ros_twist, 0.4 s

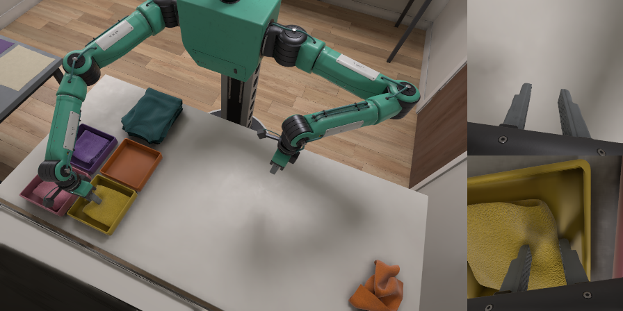R 779 -226 26, -1 25 -97, 5 -97 -25, 35. L 444 363 193, 9 -10 -99, -99 8 -9, 34. Base. Camera 935 379 1049, -47 -17 -86, -40 91 4

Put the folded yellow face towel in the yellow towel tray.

right_twist: {linear: {x: 0.000, y: 0.014, z: 0.003}, angular: {x: -0.03, y: -0.01, z: 0.01}}
right_gripper: {position: 0.025}
left_twist: {linear: {x: 0.000, y: 0.000, z: 0.000}, angular: {x: 0.00, y: 0.00, z: 0.00}}
left_gripper: {position: 0.034}
cmd_vel: {linear: {x: 0.000, y: 0.000}, angular: {z: 0.000}}
